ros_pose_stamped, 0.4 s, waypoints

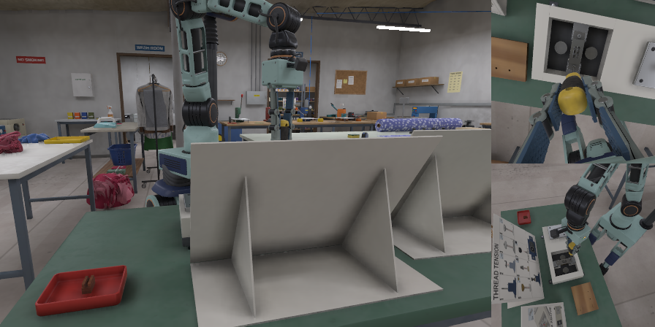R 454 -41 241, 1 0 -100, -7 -100 0, 30. Base. Camera 960 -654 318, -71 68 -20, 69 72 0
pose: {position: {x: 0.4537, y: -0.0406, z: 0.2406}, orientation: {x: -0.999, y: 0.037, z: -0.004, w: 0.001}}
gripper: {position: 0.0304}
base: {forward: 0.0000, left: 0.0000, turn_left: 0.000}

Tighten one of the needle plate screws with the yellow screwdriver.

pose: {position: {x: 0.4509, y: -0.0425, z: 0.2376}, orientation: {x: -0.930, y: 0.368, z: 0.000, w: 0.000}}
gripper: {position: 0.0013}
base: {forward: -0.0001, left: 0.0000, turn_left: 0.000}
